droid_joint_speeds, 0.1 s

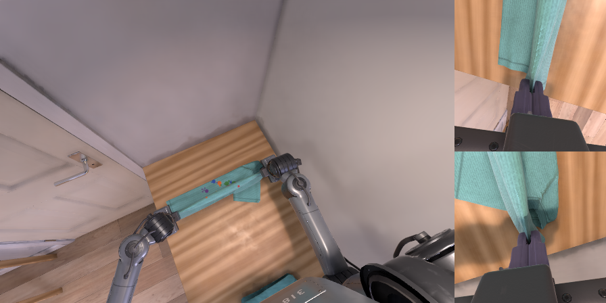R joints -19 -3 8 107 -6 -74 -93, 360 -275 111, 22 0 -97, 97 0 22, 4. L joints -5 24 -30 104 -38 -73 -17, 353 152 111, 22 0 -98, -98 0 -22, 4. Torso joints 651. Base. Camera 211 -24 959, 33 -16 -93, -43 -90 0

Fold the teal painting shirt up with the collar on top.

[-0.16, -0.07, 0.08, -0.01, -0.08, 0.31, -0.02, 1.00, 0.11, 0.37, -0.61, 0.05, 0.66, 0.19, 0.02, 1.00, 0.000, 0.000, 0.000, 0.00]
